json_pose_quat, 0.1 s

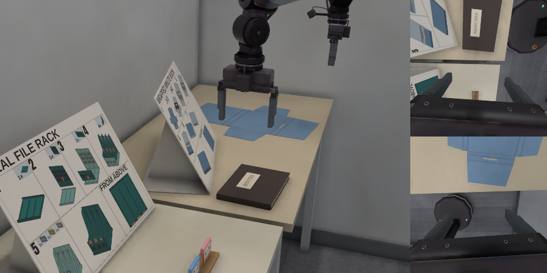R 364 -455 273, 2 7 -100, -2 -100 -7, 110. L 543 169 249, 0 0 -100, -99 13 0, 110. Base. Camera 356 1326 650, 22 -91 -36, -97 -25 3
{"right": {"position": [0.364, -0.455, 0.273], "rotation": [0.036, -0.999, 0.009, -0.008], "gripper": 0.110}, "left": {"position": [0.543, 0.169, 0.249], "rotation": [0.002, 0.661, -0.750, -0.001], "gripper": 0.110}, "base": [0.000, 0.000, 0.000]}

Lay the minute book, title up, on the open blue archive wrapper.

{"right": {"position": [0.364, -0.446, 0.262], "rotation": [0.068, -0.997, 0.013, -0.018]}}
